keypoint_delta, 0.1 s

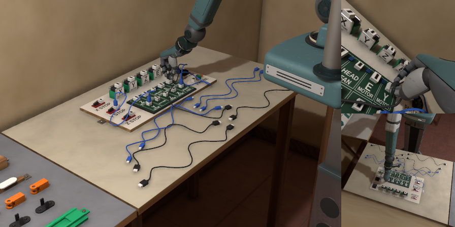R -11 813 1756, -1 100 4, -71 -3 70, 3, tips 14 36 124, 15 62 125, 6 45 63. Base. Camera 867, 0 49 87, 100 1 0

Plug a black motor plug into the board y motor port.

R499504500497500502503500496t503516494i503484495m500500501 B500500500
